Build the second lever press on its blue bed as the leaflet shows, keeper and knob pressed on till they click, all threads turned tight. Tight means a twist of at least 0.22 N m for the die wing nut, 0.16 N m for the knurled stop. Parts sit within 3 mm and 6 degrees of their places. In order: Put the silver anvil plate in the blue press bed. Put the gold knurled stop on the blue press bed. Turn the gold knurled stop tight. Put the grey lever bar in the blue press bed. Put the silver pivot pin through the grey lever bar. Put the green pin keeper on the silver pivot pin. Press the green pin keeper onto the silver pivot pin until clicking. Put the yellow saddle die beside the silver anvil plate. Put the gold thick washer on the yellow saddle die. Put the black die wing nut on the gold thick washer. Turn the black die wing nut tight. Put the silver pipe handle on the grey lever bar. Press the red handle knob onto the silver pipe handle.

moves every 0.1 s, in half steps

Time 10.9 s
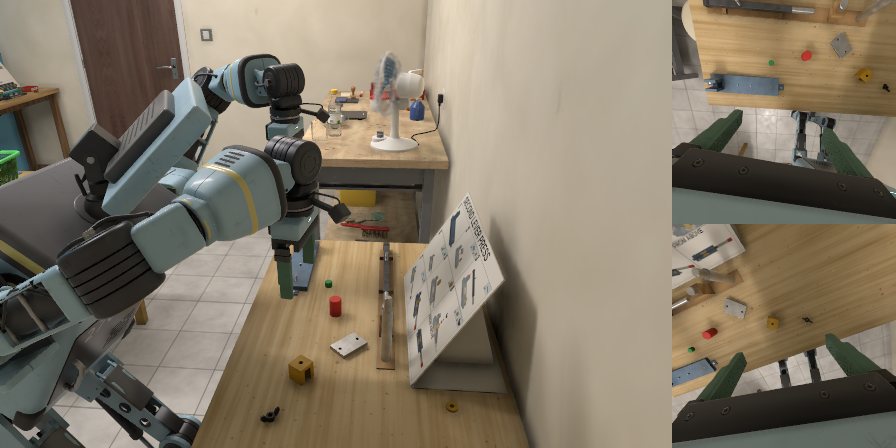C525 R480615435500600500474500403110e428577381 L471599523500600500474500403110e417559577

hold
R481506481502500500500
R453516453504500498500
R434522432508500498500
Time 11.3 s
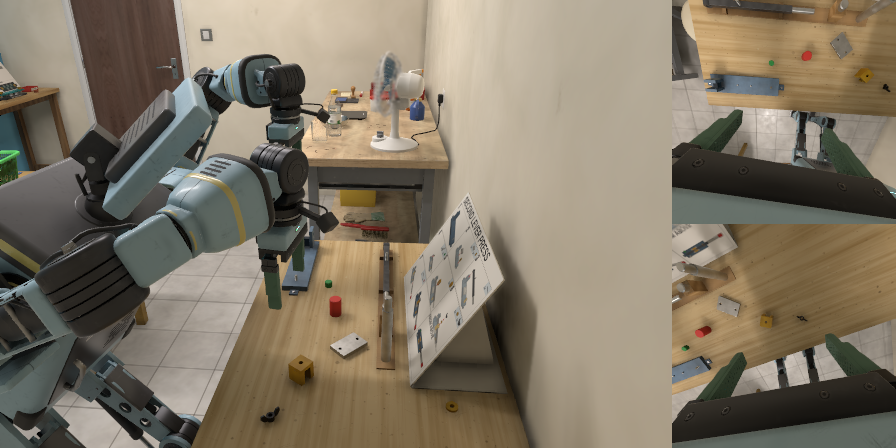C525 R474617429501600502474502403110e426578373 L471599523500600500474500403110e417559577

R428522426508500500500
R430522428508500500500e441516402
R430524430506500500500e435518408
R428524430506500500500e429524410
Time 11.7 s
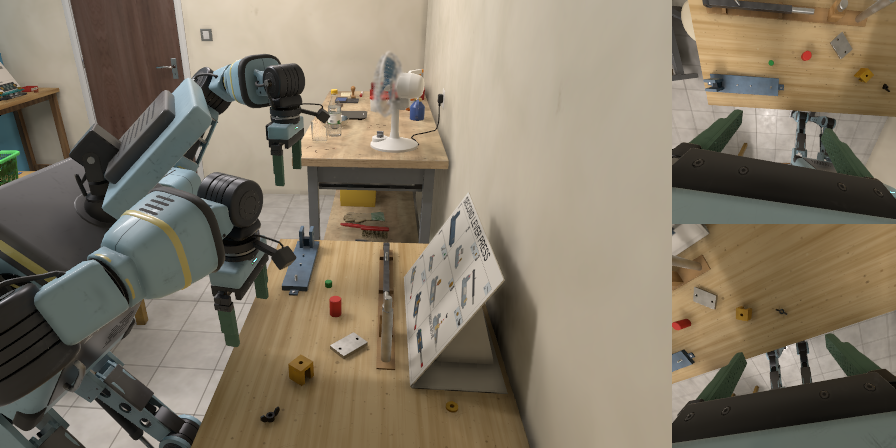C525 R461621415502600507474507404110e414581351 L471599523500600499474500403110e417559577

R428522428508500498500e426530416
R428522428508500500500e420534422
R430522428506500500500e416536430
R430522430506500500500e410538436
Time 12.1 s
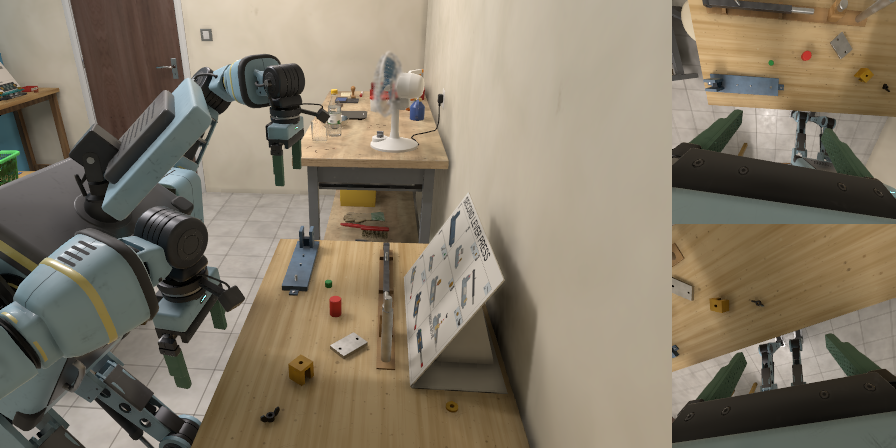C525 R444627398504599513474513404110e396588334 L471599523500600500474500403110e417559577

R428522428506500500500
R428524428508500500500
R430524430508500500500
R449518447
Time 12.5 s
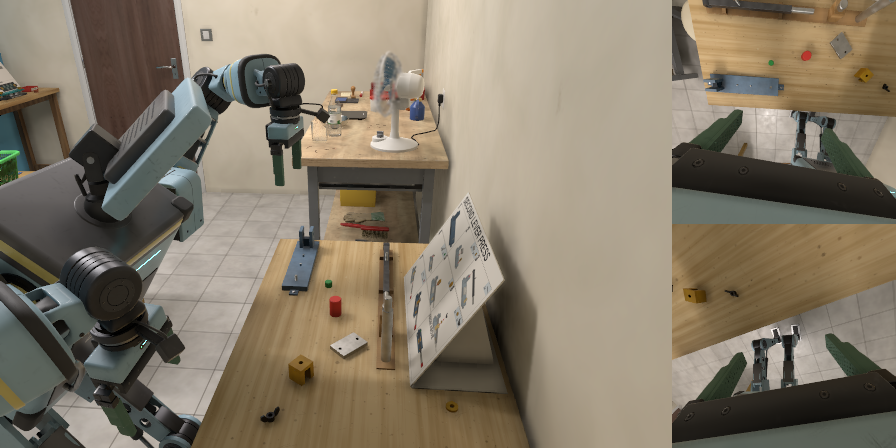C525 R430631384505598518474519405110e374599322 L471599522500600500474500403110e417559577

R477508477
hold
hold
R500498500500500500500
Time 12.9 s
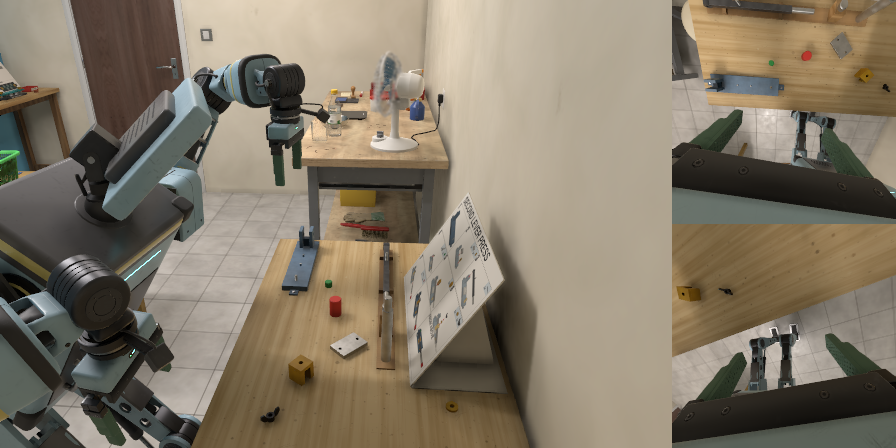C525 R427632381505598518475519405110e370602321 L471599523500600500474500403110e417559577

hold
R500500500 L500500502
L500500508498498500500
L498500514498494498500
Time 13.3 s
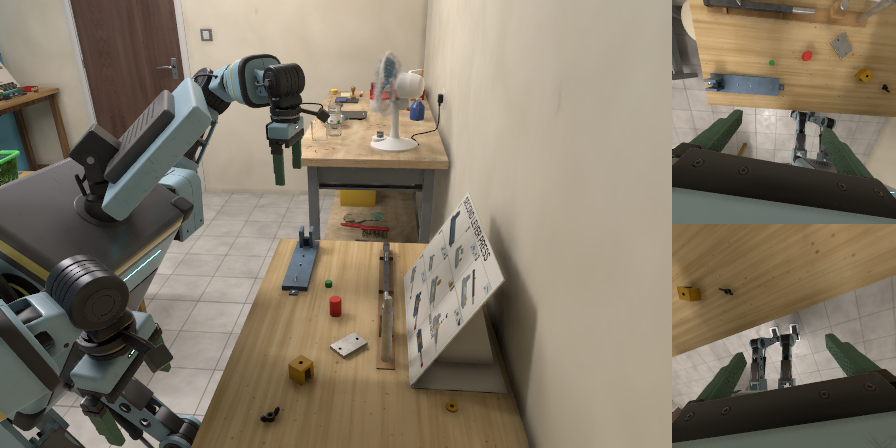C525 R427632381505598518475519405110e370602321 L471599524500600499476499403110e417559577

L497500520498492498500e484504512
L497500524496492498500e482506514
L497500526496492498500e481510519
L497502530496490498500e481514521
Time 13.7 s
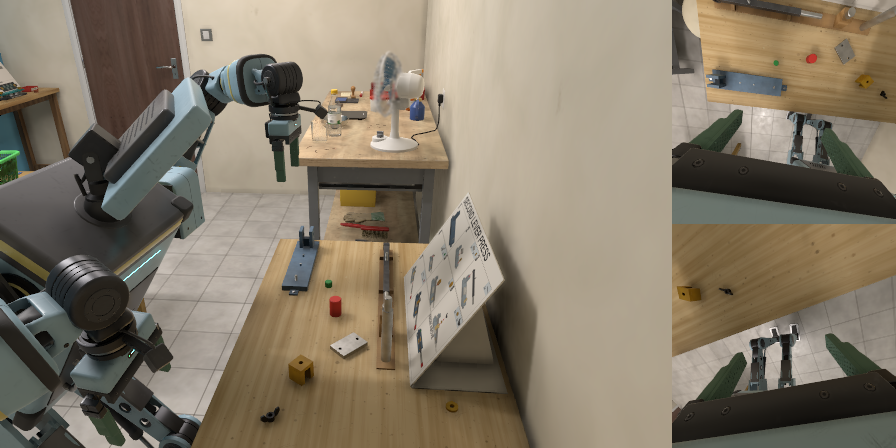C525 R427632381505598518475519405110e370602321 L471599528502600497481497402110e413561581

L495504534494488498500e477518525
L493506538492486498500e475522529
L493508540492486498500e473524531
L493512540490486498500e473528529
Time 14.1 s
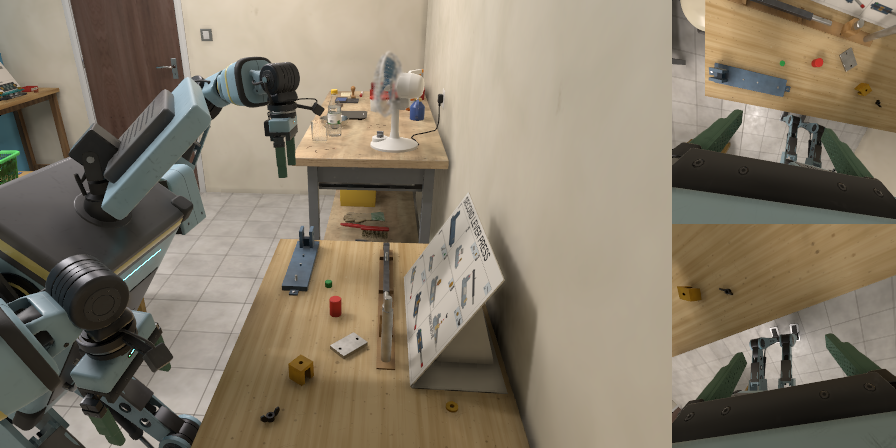C525 R427632381505598518475519405110e370602321 L469600537504599491492491401110e408566587

L491516540490486500500e473534531
L491518538488486500500e475538533
L491520536488486500500e477540533
L491526532486488500500e479544531
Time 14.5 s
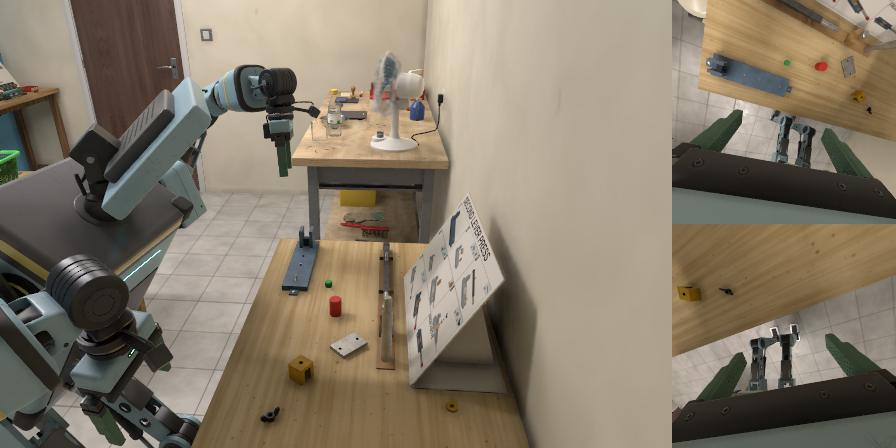C525 R427632381505598518475519405110e370602321 L467604545506598483501483401110e402574594

L491530528486488502500
L493532522486490502500
L494534516486492502500
L494538508484494504500
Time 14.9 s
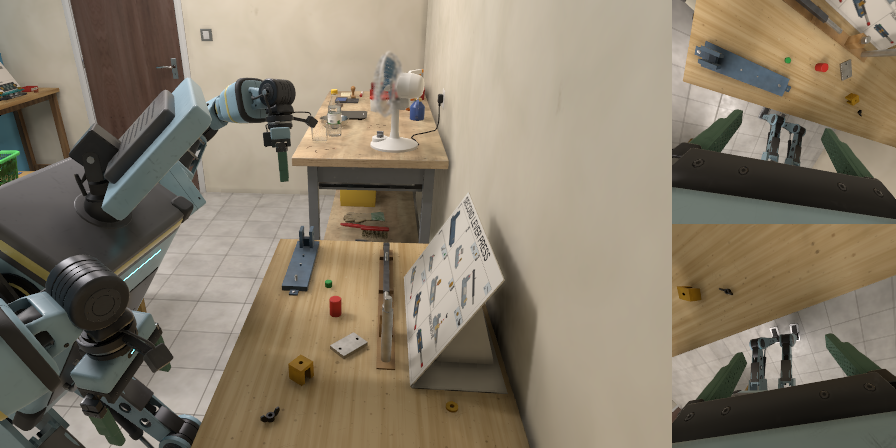C525 R427632381505598518475519405110e370602321 L466611550506596471510471405110e399585600

L496538502484496504500e503558522
L498538494486498504500e511562520
L500538486486502504500e516560516
L501536478486504504500e520556511
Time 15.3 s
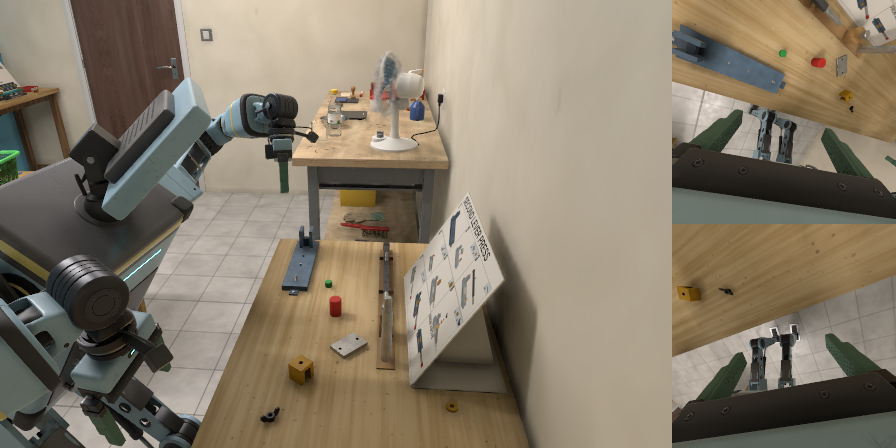C525 R427632381505598518475519405110e370602321 L465620548503592460511460409110e401598605

L503534470488506504500e530554507
L503530466490506504500e536552503
L503528460492508504500e540544499
L503524456494510502500e540536497
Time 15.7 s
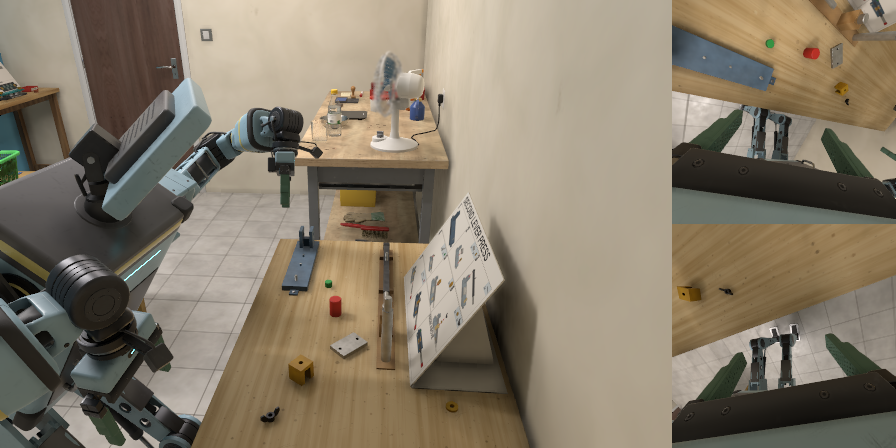C525 R427632381505598518475519405110e370602321 L466626540498589454508454412110e408609605

L501522452496512502500e544528493
L501516452498514502500e548522491
L501514450500514502500e550520487
L499512452502514500500e550514485
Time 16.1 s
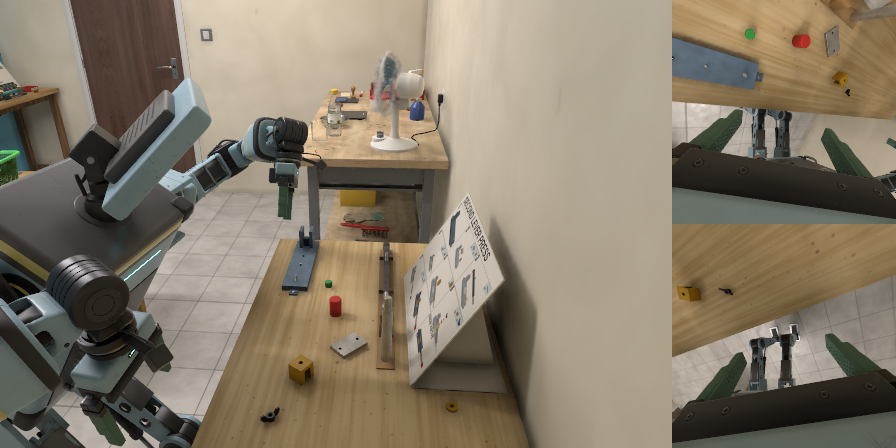C525 R427632381505598518475519405110e370602321 L466629531493588453501453412110e418614603

Re500498502 L497510452504514498500e546504483
Re500498502 L495508454506512498500e542496483
Re500500502 L495504458508512498500e539490481
L495504460508512496500e539490479
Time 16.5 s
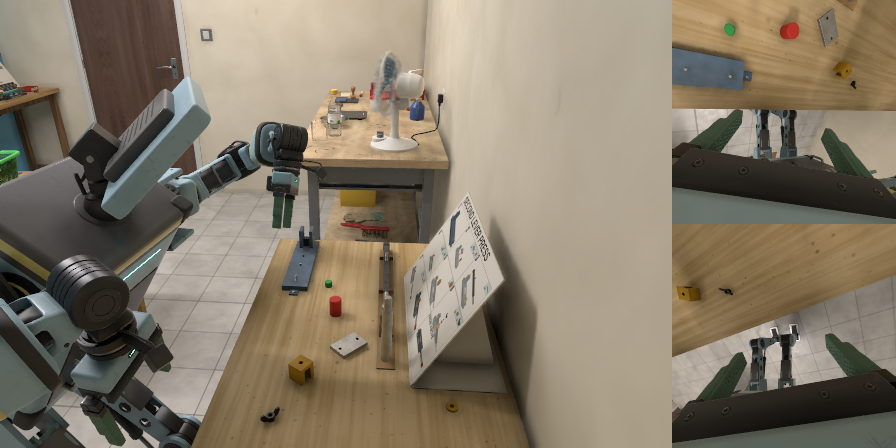C525 R427632381505598518475519405110e370601321 L465631520489591459490458410110e428614599

L495502464510510496500e533486481
L493502470510510496500e529480481
L493502472510510496500e527476481
L493502476510508496500e524478483
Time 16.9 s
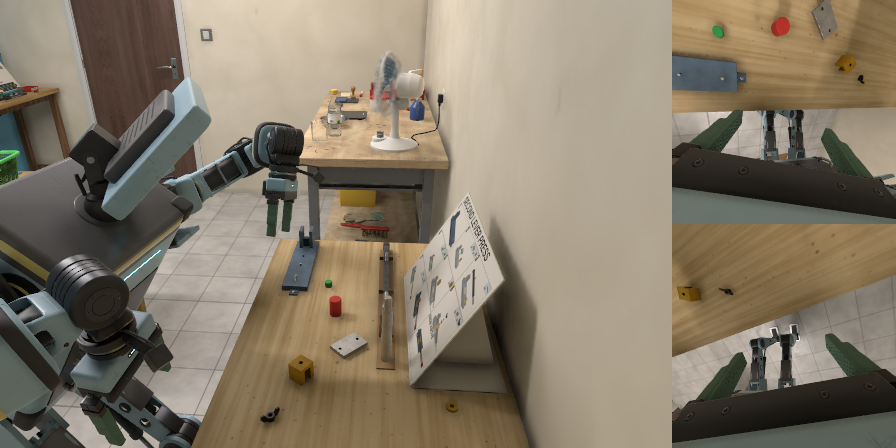C525 R427632381505598518475519405110e370602321 L464632513490594467482465408110e435610595

L493500480512506494500e522476483
L494500484512506494500e519474481
L496500488510506496500e514478488
L498502490508504496500e512478486
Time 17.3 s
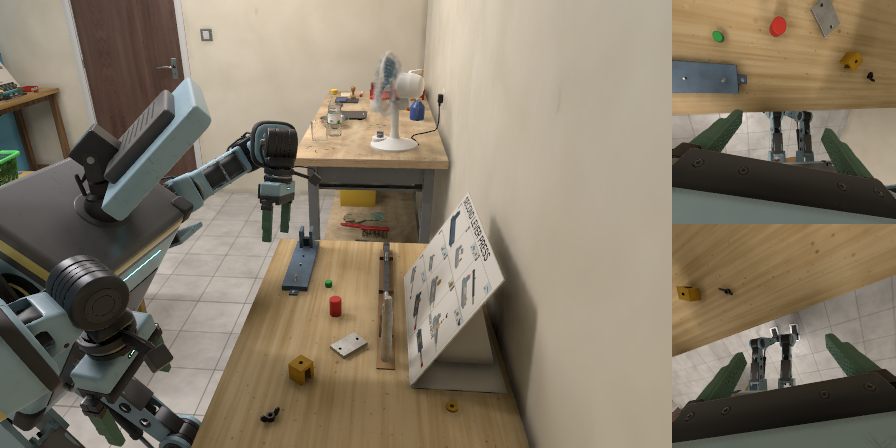C525 R427632381505598518475519405110e370602321 L463632510492596475477474406110e439605592

L498500492508502496500e508478490
L498500494508502496500e506480492
L498500496506502496500
L498500496506502498500
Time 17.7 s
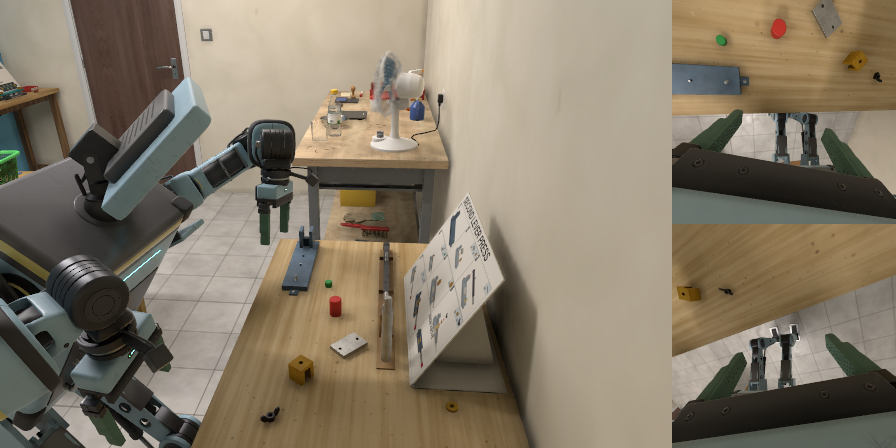C525 R427632381505598518475519405110e370602321 L462632509494598479475479406110e440601590

L498500498
Le498490498
hold
L500500500500500498500
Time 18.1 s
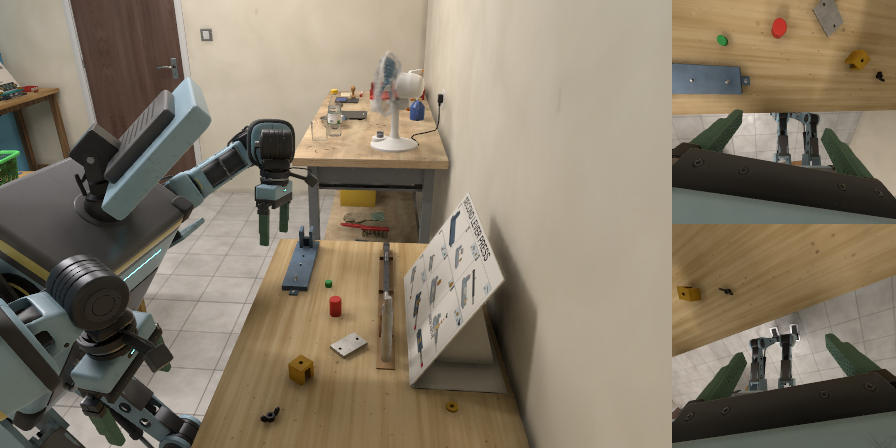C525 R427632381505598518475519405110e370602321 L462632509495598481474480405110e441599589

hold
hold
hold
L531524465508480498460e543496463
L564548432516458496460
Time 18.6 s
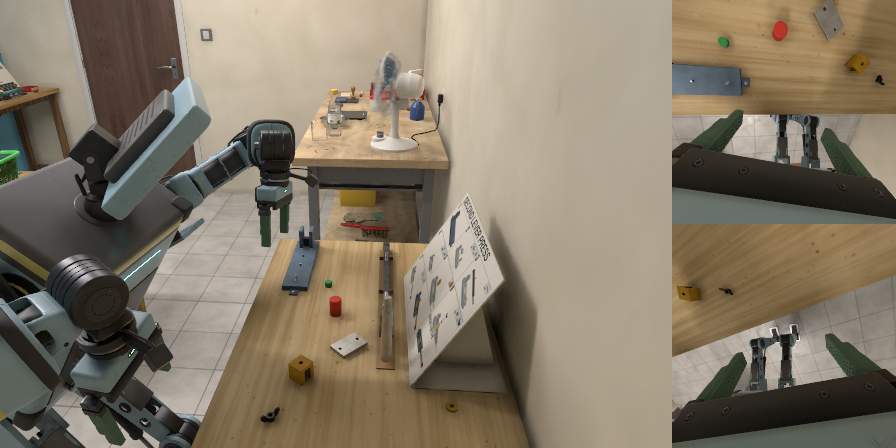C525 R427632382505598518475519405110e370602321 L464634506497599483480483404102e444599587

L578562416520450493463
L578562418518450492500
L576562420516450488500
L576564422514448486500e559490392
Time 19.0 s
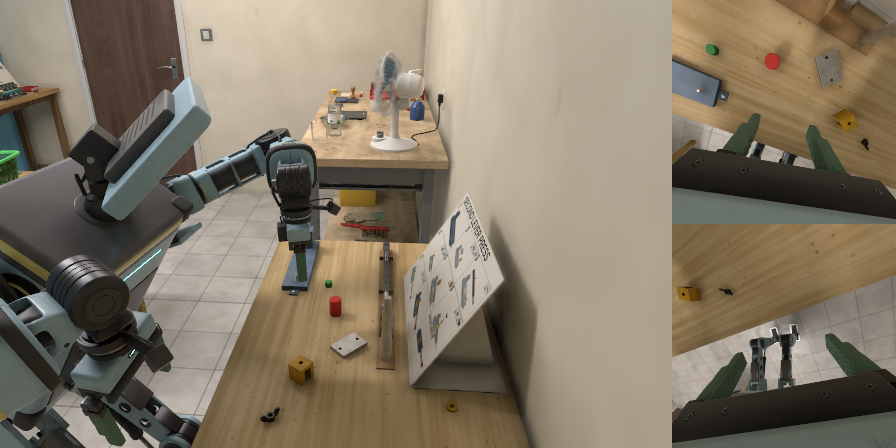C525 R427632381505598518475519405110e370601321 L479646491504600496511495401065e461596565

L578568422514448484500e551494391
L578570426512450484500e545506387
L576574430511450482500
L568576440509454480500
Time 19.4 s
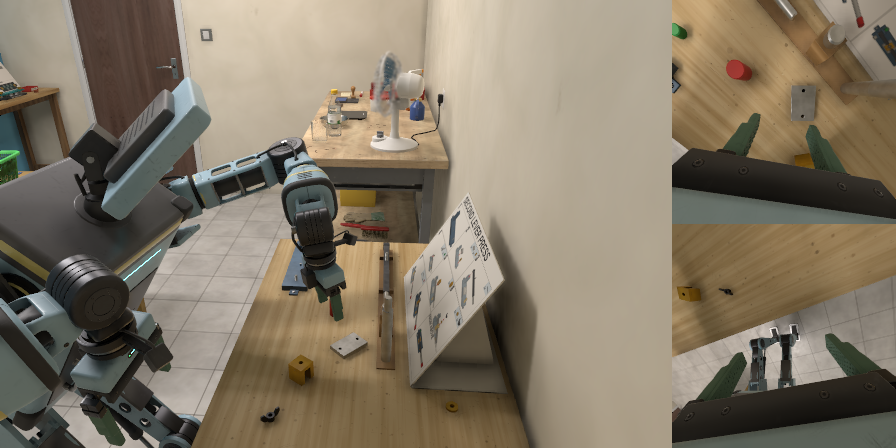C525 R427632381505598518475519405110e370601321 L497662473514598511551502414065e471597541

L549568465506468484500
L530554489502482490500
L512532502500492496500
L504512502
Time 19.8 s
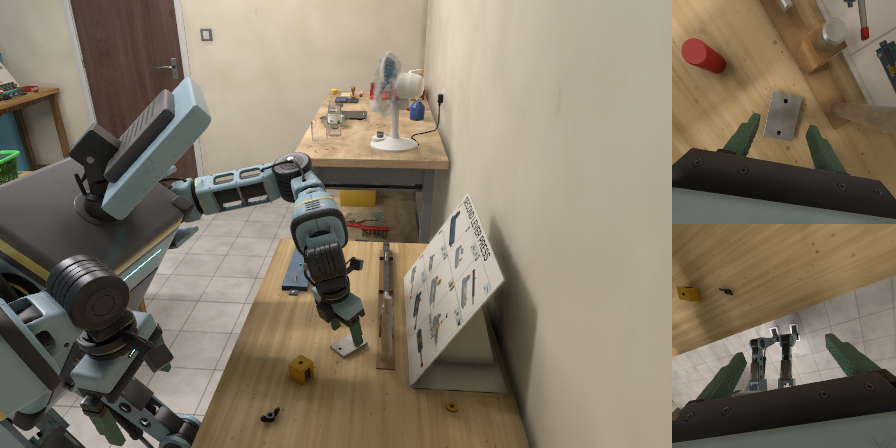C525 R427632381505598518475519405110e370601321 L504674469519597517564501423065e474603532

hold
hold
L500516504500498498500
L502532506
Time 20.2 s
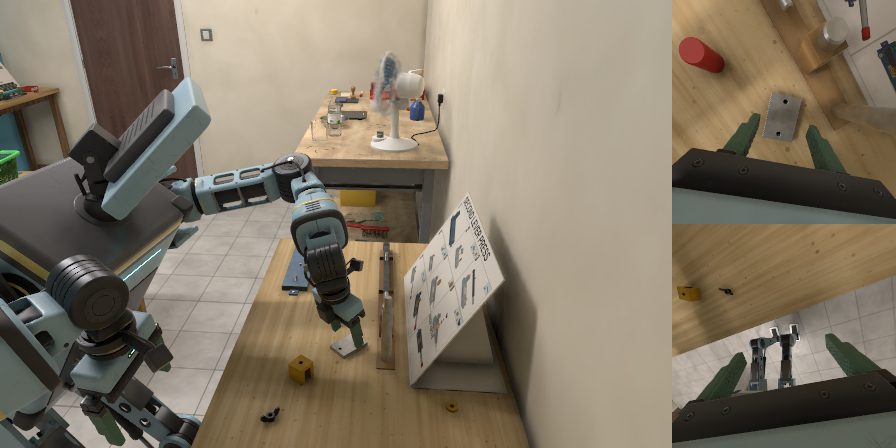C525 R427632381505598518475519405110e370601321 L504675469520597517565500424065e474603532

L504538508
L506530506
L504518504
hold
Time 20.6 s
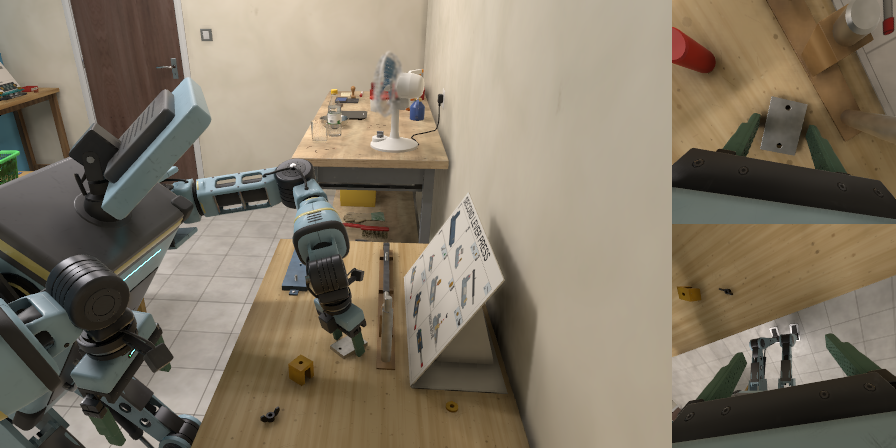C525 R427632381505598518475519405110e370601321 L505682470520597517565500424065e474607532

hold
hold
L498500500500500500473
hold
L500500500
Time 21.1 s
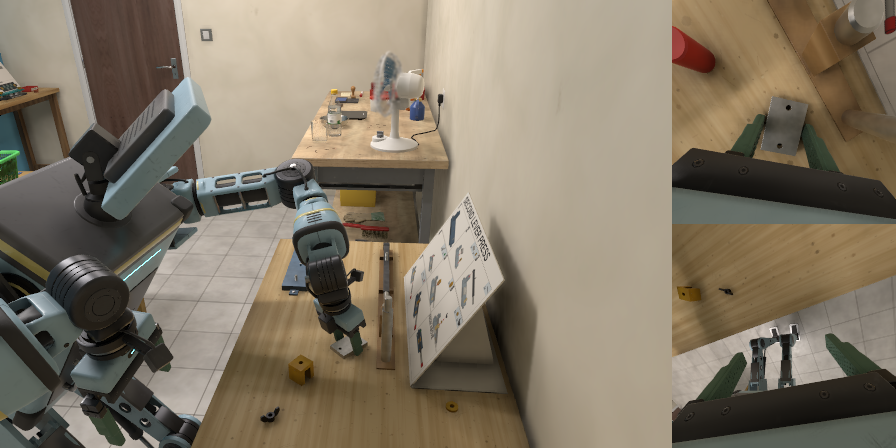C525 R427632381505598518475519405110e370601321 L505682470520597517565500424048e474607532

hold
hold
hold
L496488500500498500500
L486468504500494500500
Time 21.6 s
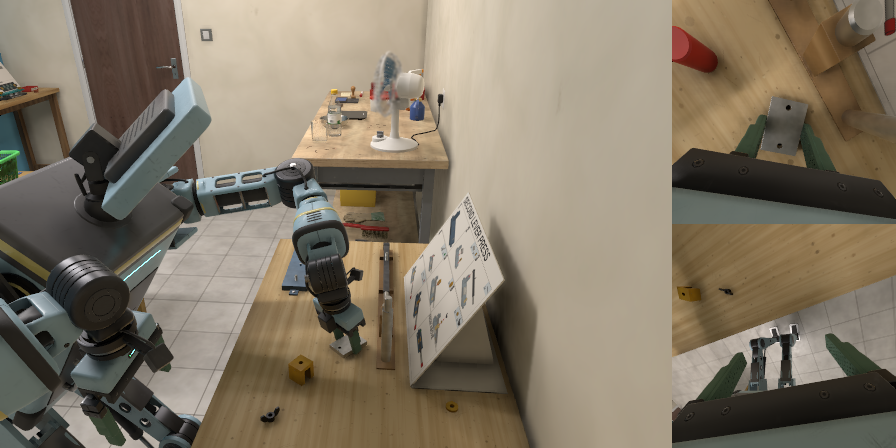C525 R428632381505598518475519405110e370601321 L504680470519597517566500425047e474607532

L464452509498488500500e492466516
L436446516498480500500
L421448520500472500500
L415454520500470502500
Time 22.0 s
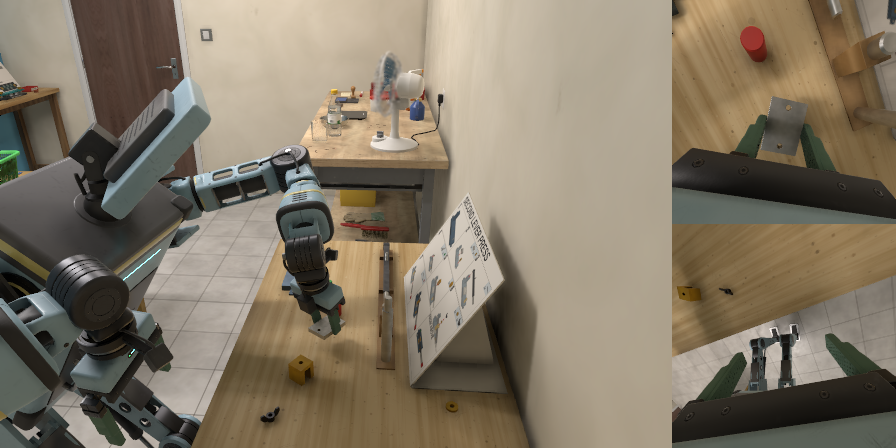C525 R427632381505598518475519405110e370601321 L490670474517597519577499436047e472599537

L413456520500470502500
L411458520500470500500e486464514
L430468516502476500500
L466484507
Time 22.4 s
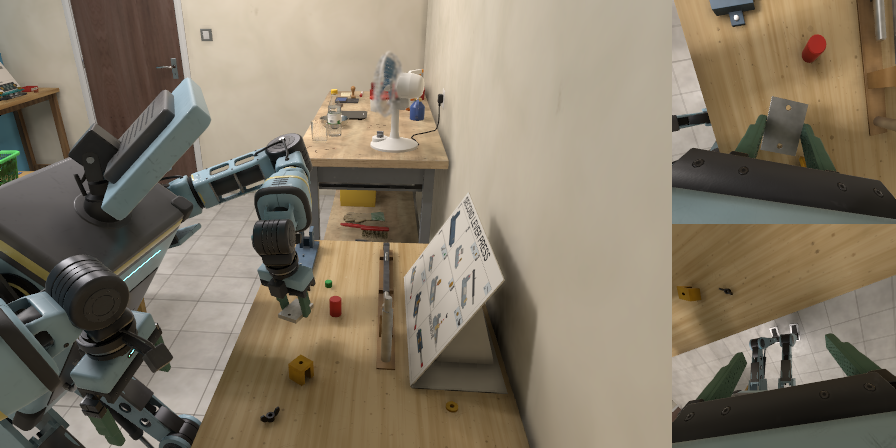C525 R427632381505598518475519405110e370602321 L474662477513597522588499452047e470593541

hold
hold
hold
B500501500
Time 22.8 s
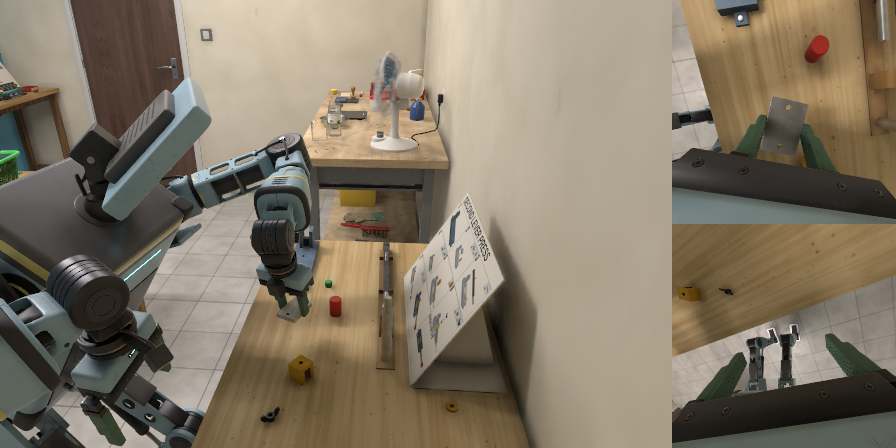C525 R427632381505598518475519405110e370602321 L474662477512597522588500452047e470593540

B501504501
B502509503
B502514505
B503518507
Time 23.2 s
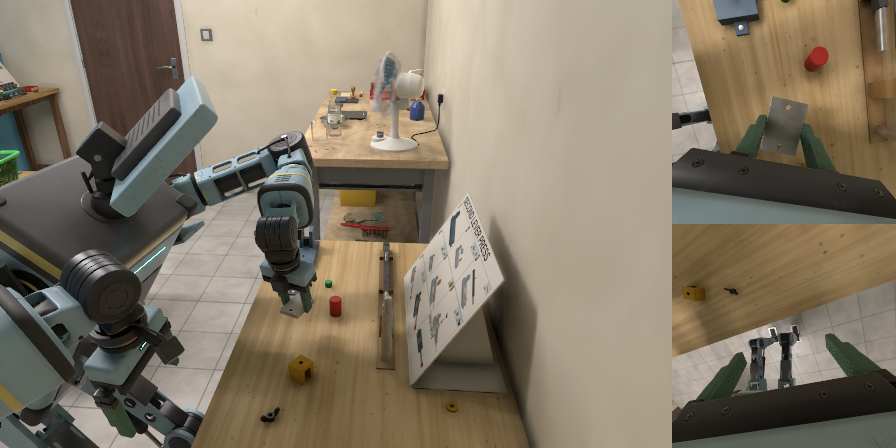C525 R430632385505598519475519405110e373602324 L476662481512597523588500452047e471593544

B504522508
B504525509
B505528510
B505532511
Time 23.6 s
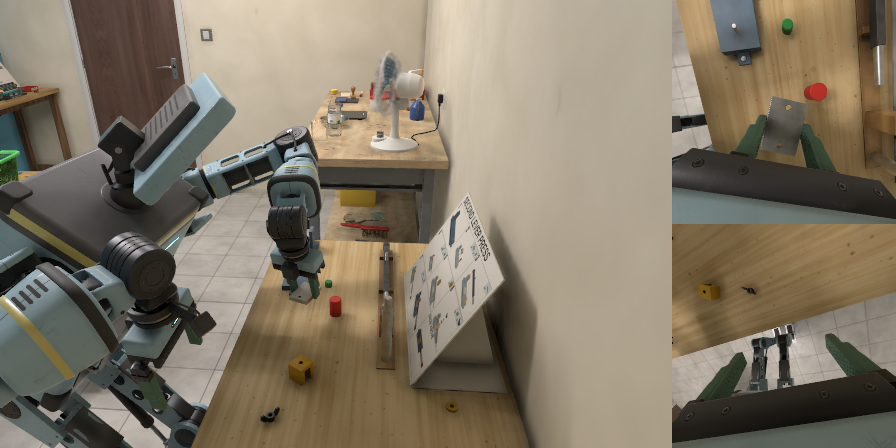C525 R436632397504598519478519404110e381602335 L480662494512597523589500455047e473593557

B505534511
B506536512
B506537513
B506538513
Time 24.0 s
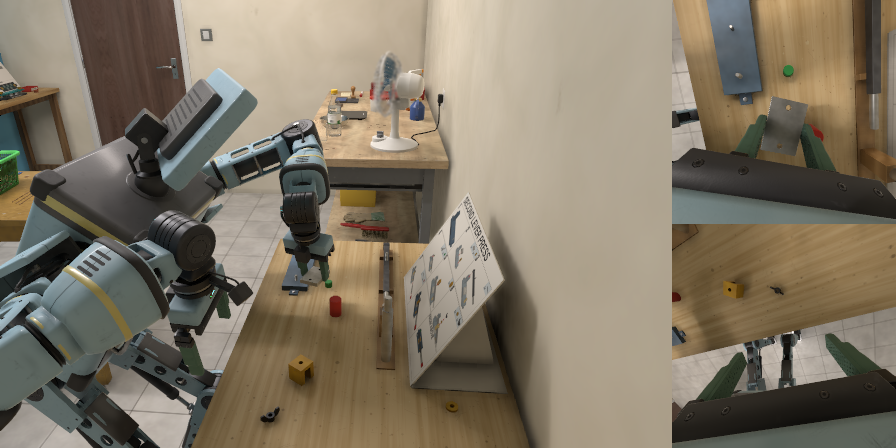C525 R446632416503598519482519404110e392602350 L486662515511597523591500459047e476593576

B506538513
B507537513
B506536513
B506535512
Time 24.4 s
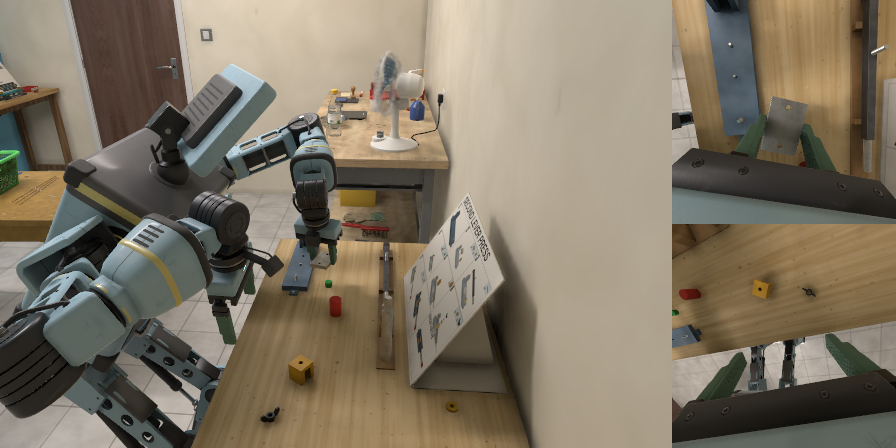C525 R454632432503598519485519403110e404602367 L490662533510597523592500462047e478593595

B505533511
B505530510
B505527510
B504523508
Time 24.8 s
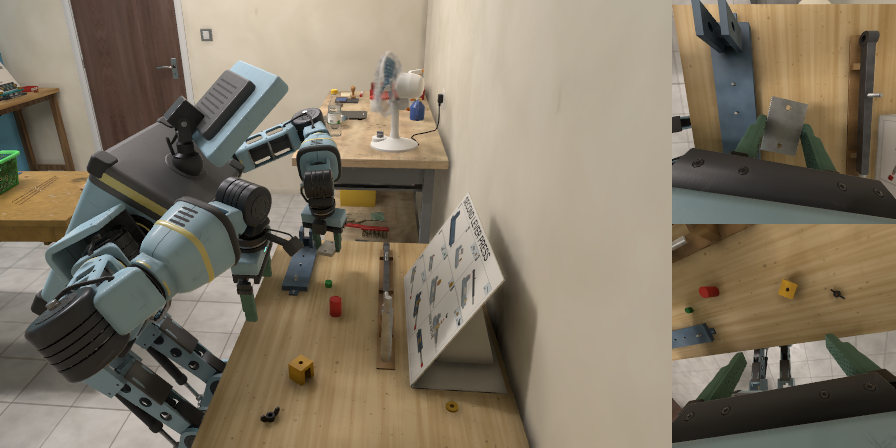C525 R461632450502598519489519402110e412602380 L494662551509597524594500465047e480593611

B503519507
B502515505
B502511504
B501506502
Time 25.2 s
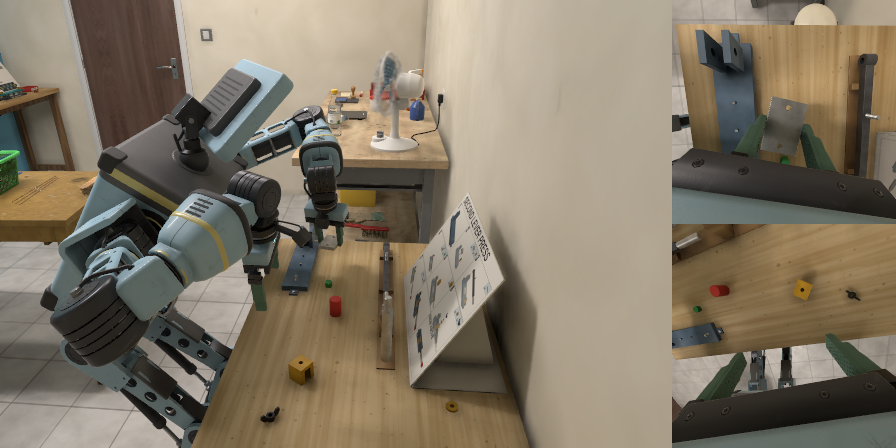C525 R464632456502598519490519402110e417602388 L495662558509597524594500466047e480593620

hold
hold
hold
hold
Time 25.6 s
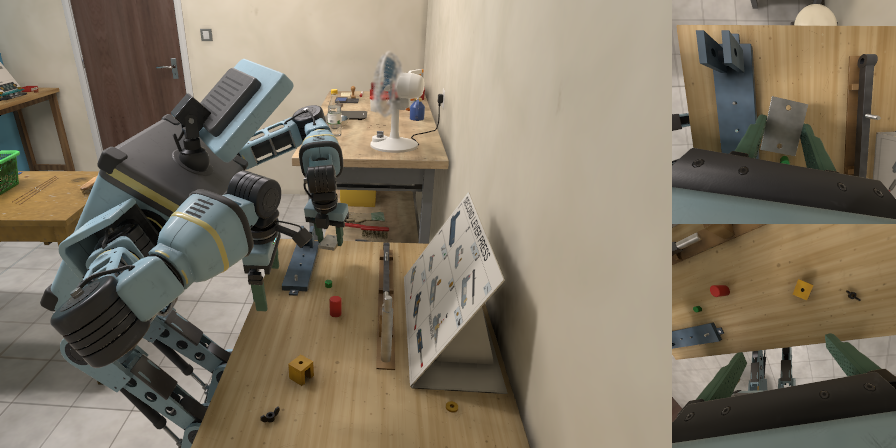C525 R464632456502598519490519402110e417602388 L495662558509597524594500466047e480593620

hold
L458508507500486500500
L418516514500472500500
L408522517502470498500
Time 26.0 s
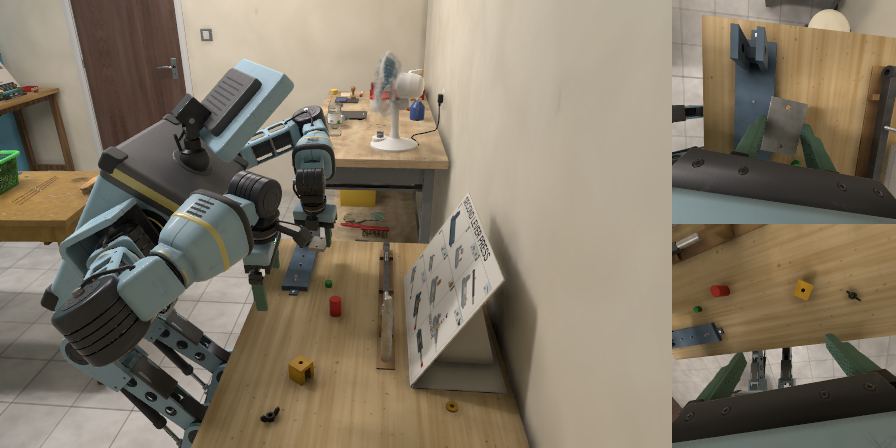C525 R464632456502598519490519402110e417602388 L484665560506597525598500479047e480593622

L422522512502474500500e500498498
L448522505502482500500
L470520503500488500500
L486520502
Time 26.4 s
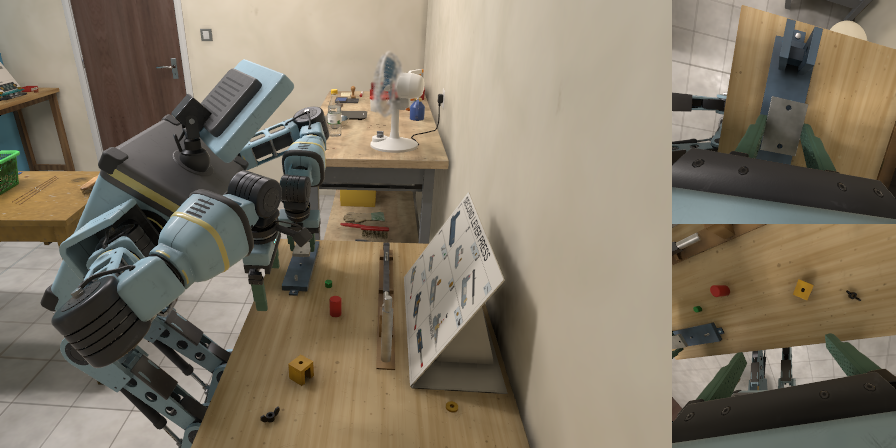C525 R464632456502598519490519402110e417602388 L474670562503596526600499491047e480594621

L496520502
L500512500
hold
hold
hold
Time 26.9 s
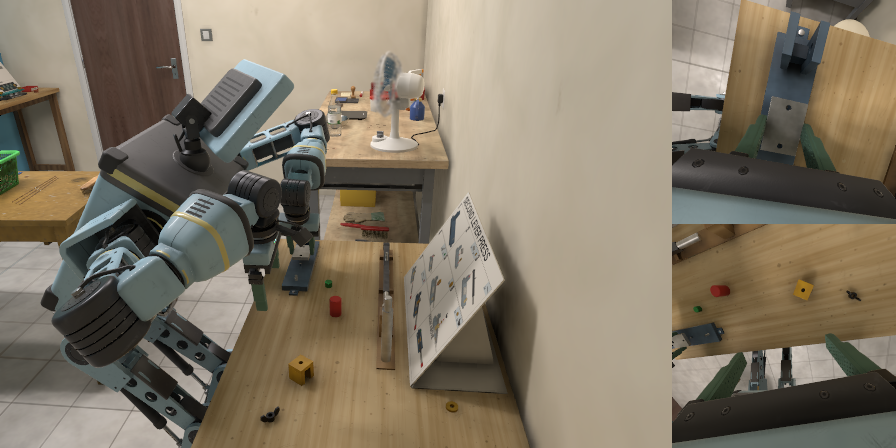C525 R464632456502598519490519402110e417602388 L474672562503597526600500491047e481596621

L498504500
L498508498
L498510498
L500510498500500502500
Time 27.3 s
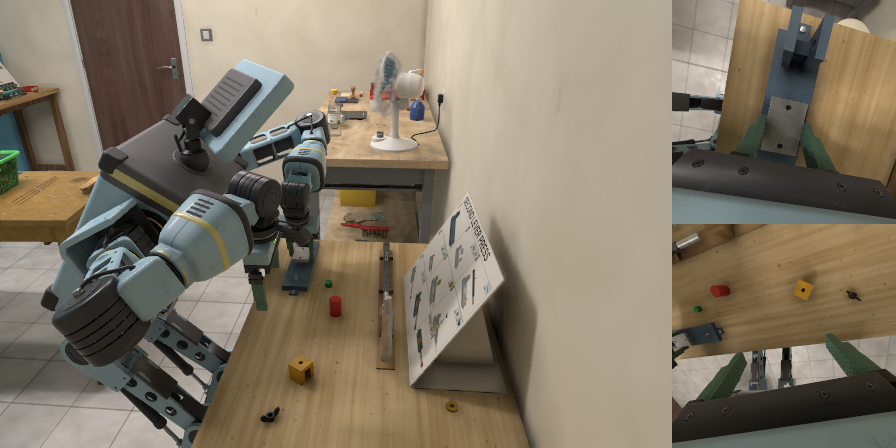C525 R464632456502598519490519402110e417602388 L473674562503597526600500491047e482597620

L500508500
L500506500
L498506500
L498506500
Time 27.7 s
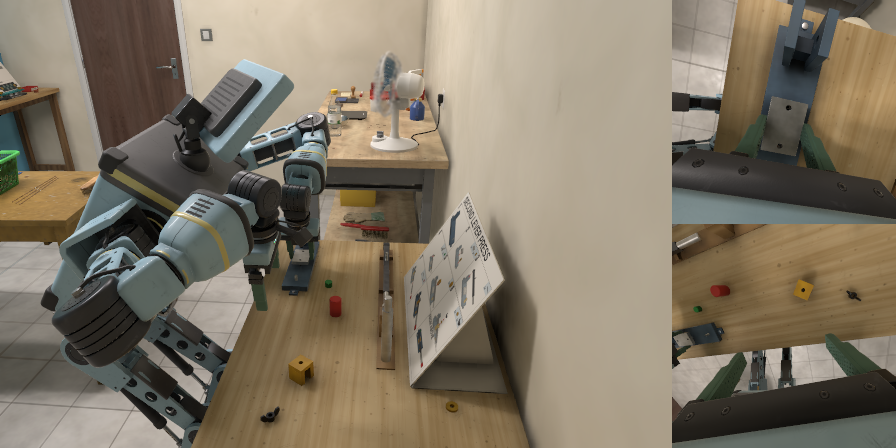C525 R464632456502598519490519402110e417602388 L473676562502597526600500491047e482598620

L500506500
L500506500
L500508500
L500508500
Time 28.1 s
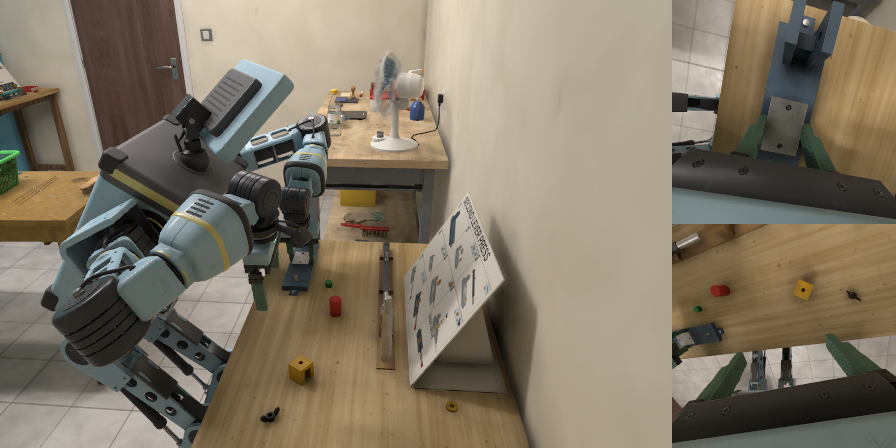C525 R464632456502598519490519402110e417602388 L473678562502597526600500491047e482599620

hold
hold
L500502500500498500517
hold
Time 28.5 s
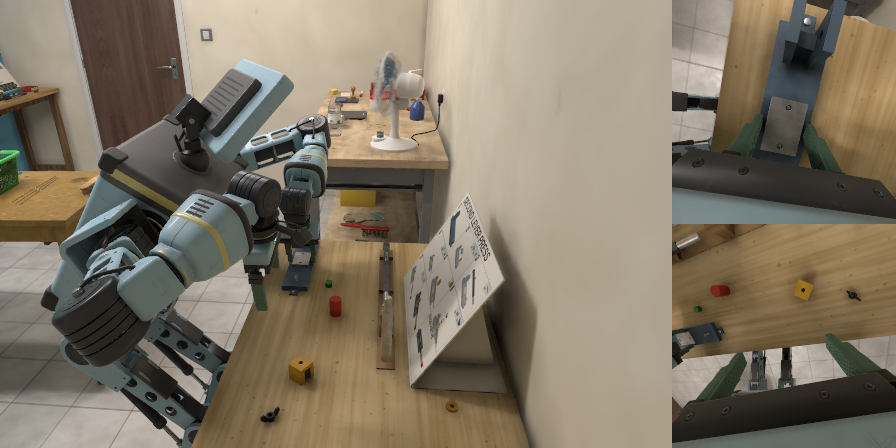C525 R464632456502598519490519402110e417602388 L473678562502597526600501491064e483600620

hold
hold
L500496498
L504470492500500498500
L514442486498496496480e490462496
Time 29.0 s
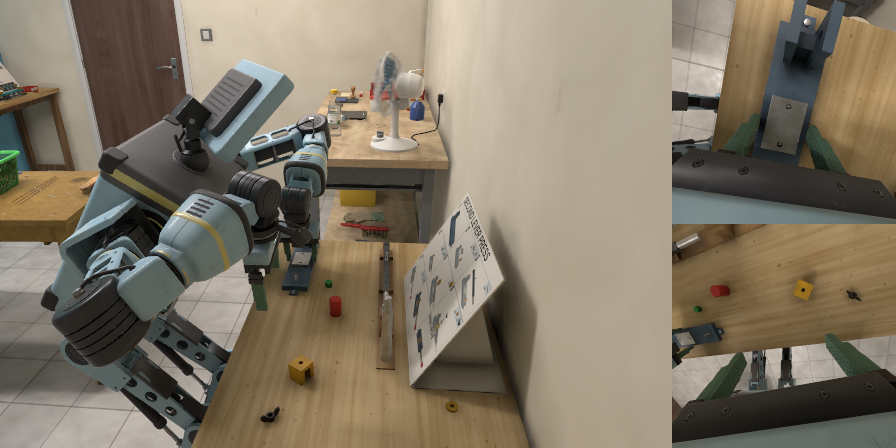C525 R464632456502598519490519402110e417602388 L474676561502597526600500491064e482598619

L550436483494480488500e486460504
L590444484487466478500e484470516
L612456491483460474500e485482522
L620464495481460475500
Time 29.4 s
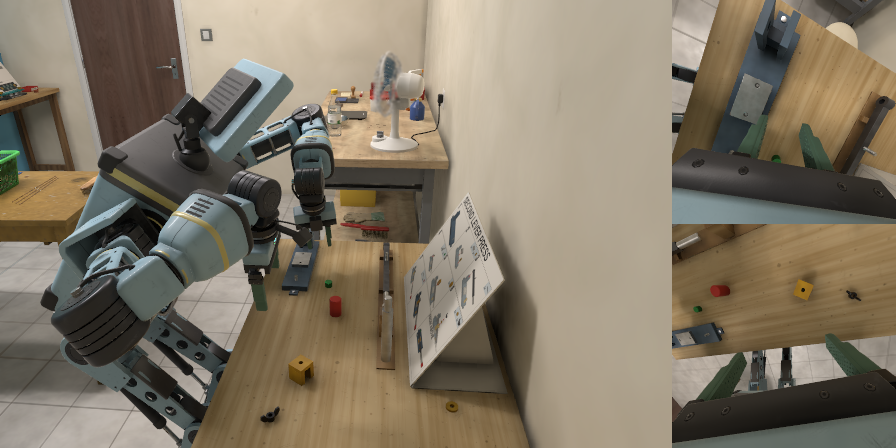C525 R464632456502598519490519402110e417602388 L490663558510598519598487513044e479592622

L622472499481458477500
L624478501479458477500
L624484503477460477500e500508506
L624488503475460479500e504512500
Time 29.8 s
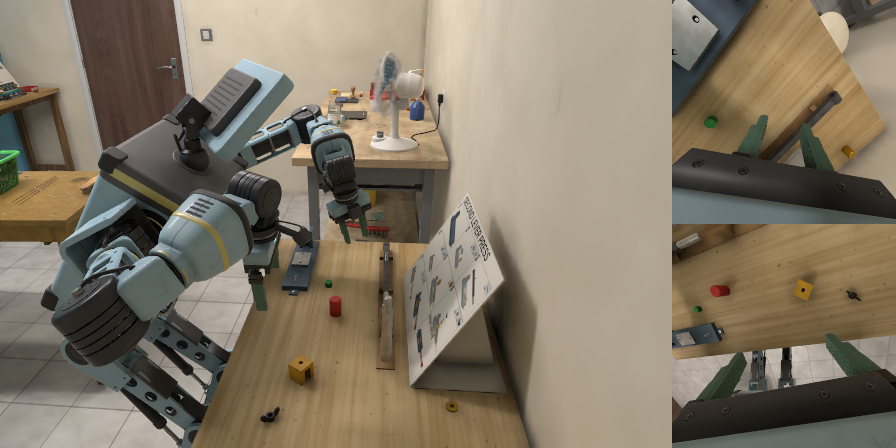C525 R464632456502598519490519402110e417602388 L516658558522597510586476545044e479593625

L626494503475460481500e508518496
L624500505473460481500e512522490
L626502505471460481500
L624508505472462483500
